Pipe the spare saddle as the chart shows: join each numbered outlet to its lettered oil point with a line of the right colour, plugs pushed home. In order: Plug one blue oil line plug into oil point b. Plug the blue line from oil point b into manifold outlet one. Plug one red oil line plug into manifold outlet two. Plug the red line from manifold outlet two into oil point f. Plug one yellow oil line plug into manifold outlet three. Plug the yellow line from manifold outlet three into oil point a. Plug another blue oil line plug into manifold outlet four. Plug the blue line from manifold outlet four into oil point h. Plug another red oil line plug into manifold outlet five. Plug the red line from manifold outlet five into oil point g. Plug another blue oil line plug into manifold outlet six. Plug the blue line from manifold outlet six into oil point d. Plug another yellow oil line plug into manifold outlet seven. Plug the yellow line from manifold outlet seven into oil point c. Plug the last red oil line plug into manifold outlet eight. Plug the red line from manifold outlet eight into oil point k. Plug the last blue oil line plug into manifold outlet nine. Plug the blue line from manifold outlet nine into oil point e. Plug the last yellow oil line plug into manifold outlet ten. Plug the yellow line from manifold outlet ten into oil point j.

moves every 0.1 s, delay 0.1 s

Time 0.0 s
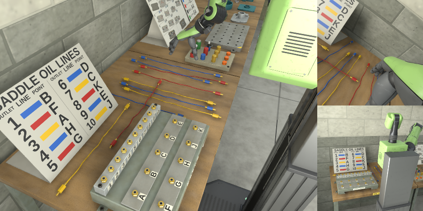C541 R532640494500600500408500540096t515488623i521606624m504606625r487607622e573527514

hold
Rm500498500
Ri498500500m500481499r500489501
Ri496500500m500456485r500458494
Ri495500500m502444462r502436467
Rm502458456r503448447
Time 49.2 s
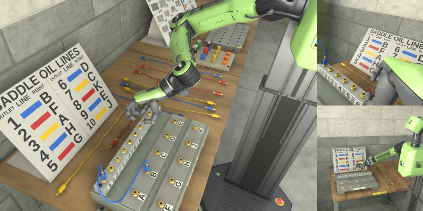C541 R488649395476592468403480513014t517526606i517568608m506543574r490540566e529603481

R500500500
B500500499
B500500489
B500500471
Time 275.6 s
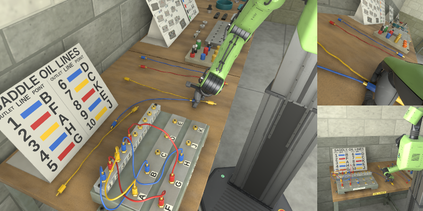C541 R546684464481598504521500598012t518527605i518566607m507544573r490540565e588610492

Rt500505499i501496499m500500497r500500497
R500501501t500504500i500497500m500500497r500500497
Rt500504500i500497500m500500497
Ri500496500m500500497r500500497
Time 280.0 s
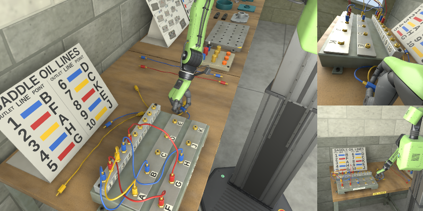C541 R531678443523597489425510435003t518534606i518561608m507544566r490542559e553573509

R499507501498499504500
R500510501498501504500
R501511500498502504500
R501510499498502503500
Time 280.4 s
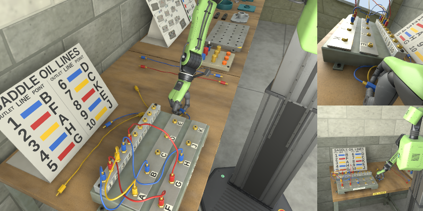C541 R530681443518597486428504431003t518534606i518561608m507544566r490542559e558577509

R501508499499501502500
R501505499499501501500
hold
R500501500500500500500t500504499
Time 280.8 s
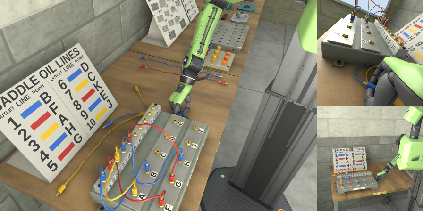C541 R531684443514598484426500433004t518533606i518560607m507544566r490542559e564582509

Ri501496499r500500499
R500500500501499501500t500505499i501495499m500501498r500501498
R500501500504497503500
R500501499508493507500
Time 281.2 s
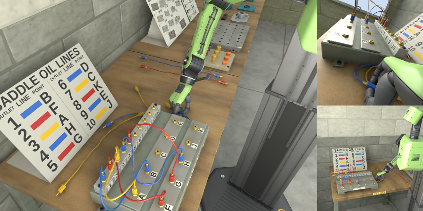C541 R531684442514598484427499432004t518533606i518560607m507544566r490542558e564582509

R501501499511487511500t500504499i501497499
R501501499512482513500i500497499
R501501499510479514500m500500501r500499501
R501501500509476515500m500499502
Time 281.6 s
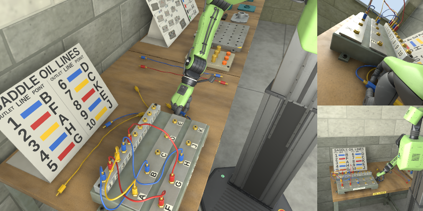C541 R530684442501600499439500420004t518533606i519559607m507545564r490543557e565583509

R502501501508475515500t499503499i500498500r500499502
R502501501507475515500
R502501502505475515500m500500501
R502502503504474515500t500502500r500500501
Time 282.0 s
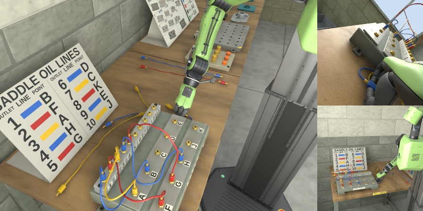C541 R529684442478597506471499404002t518534605i518559606m507544566r490542559e567585509

R502502503502475516500m500500501
R502502503501475517500
R501503504499476518500
R501503504497477519500m500500501
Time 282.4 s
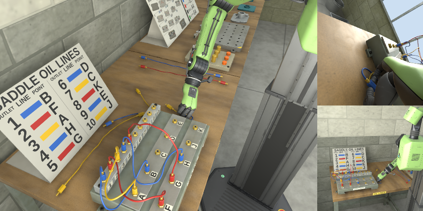C541 R529683441455589495508499400002t518534605i518559606m507544567r490542560e569585509

R501503505496480520500
R501503505495483520500
R501503505495487518500
R501503505495491515500
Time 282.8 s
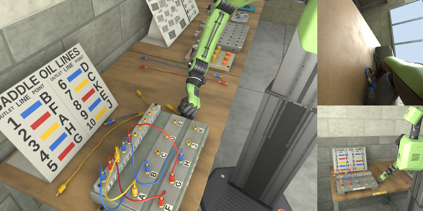C541 R529682440437573473538499407002t518534605i518560607m507544568r490542560e573587509

R501503505497496509500
Ri500498500
R500503505501500501500
hold
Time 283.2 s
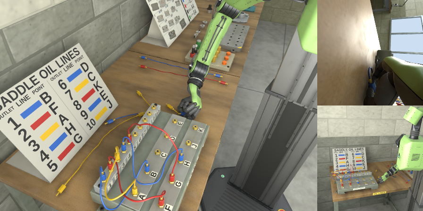C541 R529682440430562463546499411002t518534606i518560607m507544568r490542560e576590508

hold
R500504504
hold
hold
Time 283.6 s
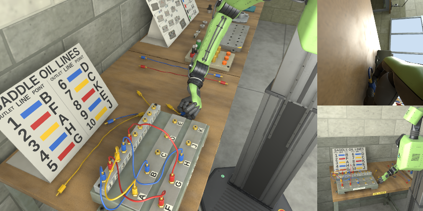C541 R529682440430561463546499411002t518534606i518560607m507544568r490542560e576590508

hold
R500501505501499500500
R503491508501494499500t501506498i501493498r500500501
R505480509499488496500t501513493i502487493
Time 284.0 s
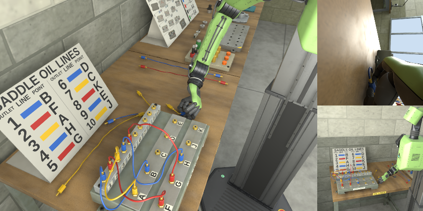C541 R529682440430562463546498411003t518534606i518560608m507544568r490542560e576590508

R499471505493486491500t502516491i504484490m500500498r500500498
R490468502488487485500t502514492i503487492m500500497
R484469508488489480500t502515492i503485492
R481470515490491476500t502517491i503484491m500500497r500501498
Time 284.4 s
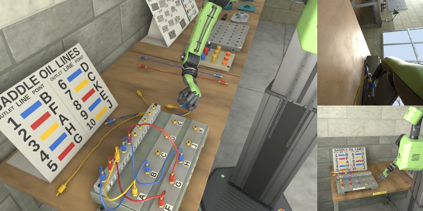C541 R529672442447565446560484422000t518536605i518558607m507544566r490542559e562579510

R479467519493492473500t502518490i504483489m500501498r500501498
R477464519495492473500
R475460519498492473500m500501499r500501499
R473458520501493472500
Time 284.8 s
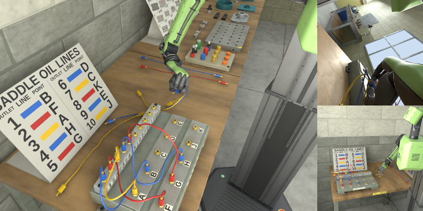C541 R521658449481573434558454433000t517536605i518558607m507545563r490543557e546571506

R471455522505494472500
R469453524508494474500
R467452526511496477500
R465452527514499480500
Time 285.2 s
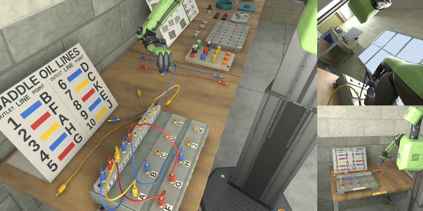C541 R510640459517577439542438434001t517536605i518558607m507545563r490543556e533563499

R464454527516502484500
R463455527517505489500
R461457527517508495500
R460460527517510501500
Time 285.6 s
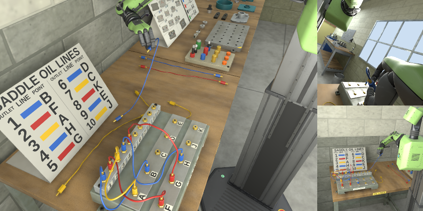C541 R495620471535583456527446420001t517536605i518558607m507545563r490543556e525556492

R459462527515511508500
R459464525512511516500
R463469521506506522500e494492493
R468473515502500526500
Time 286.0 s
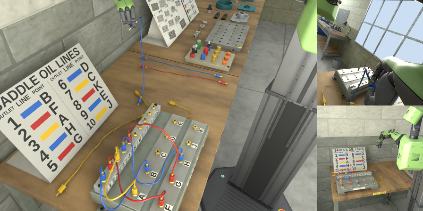C541 R477605483520594471518467407001t517536605i518558607m507545563r490543556e520551487

R474478502496495526500
R480482486491490523500t503516491i503485491
R492491466487487511500t503514492i503486492r500500499
R505496449484485499500t502510495i502490495m500500499
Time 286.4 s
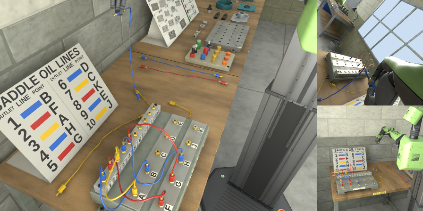C541 R465595484488593466534472411001t517536605i518558607m507545563r490543556e519549485

R515500442484485490500t502508496i501492496
R521502442487486486500t502511495i502490495
R524505443490488484500t502513493i502488493
R525507443493491484500t502515492i503486492
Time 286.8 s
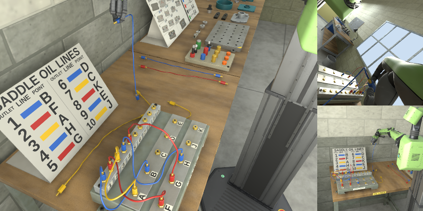C541 R470594460505584446548450428001t518535606i518558607m507545562r490543555e518548485

R522511443497497484500t502517490i503485490m500500501
R519516442501502485500t503518489i504483489
R514522443503509486500
R510527446505515486500
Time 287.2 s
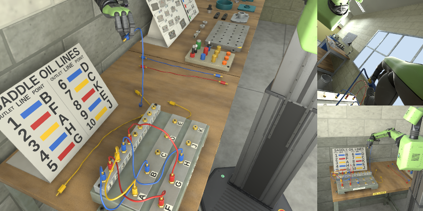C541 R480598436527577443540437433001t517536605i519558607m507545563r490543555e519549485

R504530452506521486500
R500532459507524486500
R497533465506525487500
R495533470505526488500
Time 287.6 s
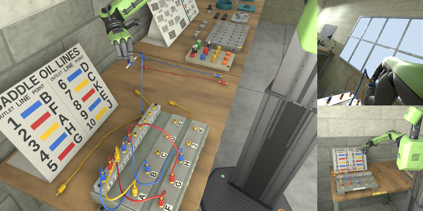C541 R483610415528577442507438422001t518536605i518558607m507545563r490543555e521555488

R495533475504527487500
R495532478504527487500
R495530481503527487500
R496528484502527487500
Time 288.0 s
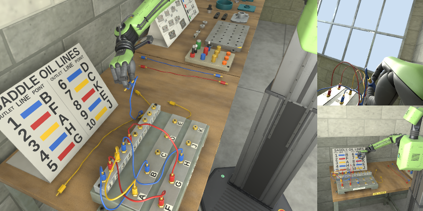C541 R481623404519577439467446423001t518536605i518558607m507545563r490543555e526565491

R498527487501527487500
R499524489500525488500
R500514494500516492500
R500505498
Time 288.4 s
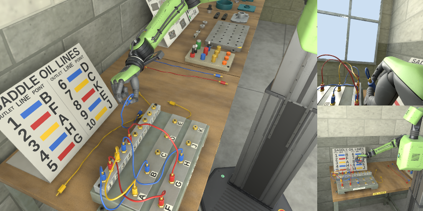C541 R480634398509575434431457441001t518536605i518558607m507545563r490543555e533577493

Rt502516492i503485491
Rt502511495i502489494m500500499
R500501499500502499500t501507497i501493496
R501508496499511495500t502507497
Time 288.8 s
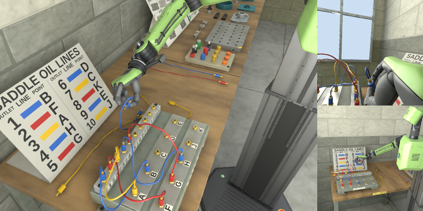C541 R480636397508575434427459445001t517536605i519558607m507545563r490543555e534578493

R502516493499520490500
R503519493499525487500
R503519495499525486500t502509495i502491495
R504517496499525486500t501511494i502490494m500500501
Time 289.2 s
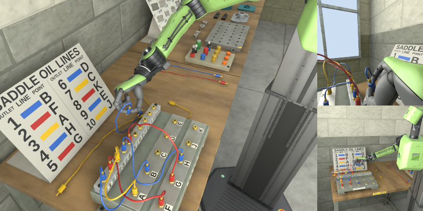C541 R480641395500573432411469466002t518535606i518559607m507545562r490543555e540587492

R505516496499525486500t501513493i502488493
R506514496499523487500t502515492i503486492
R507513497499521488500t502517491i503485491
R508510497499517490500t502516492i503486492
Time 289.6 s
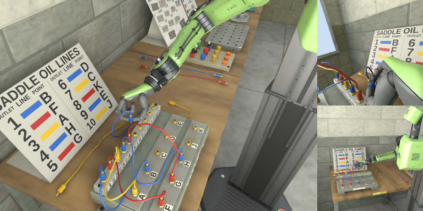C541 R482648393491573432401488501001t518536605i518558607m507545563r490543555e548600487

R507507497499512492500t501511495i502490495m500500499
R504504499500507496500t501507497i501492497
hold
Rt501508496
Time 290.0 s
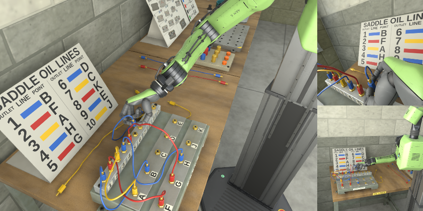C541 R484651392487573433402500520001t518536606i518559607m507545562r490543555e553607483

hold
R501499499499499501500
R501497495495494503500
R502495491491489505500
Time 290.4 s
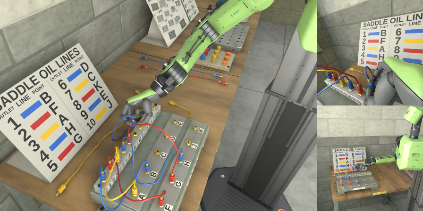C541 R484651392487573433402500519001t518535606i518559608m507545562r490543555e553607483

R503493491488486505500
R504494493488486505500i502491495m500500501
R502499498489487504500
R499504504490490504500
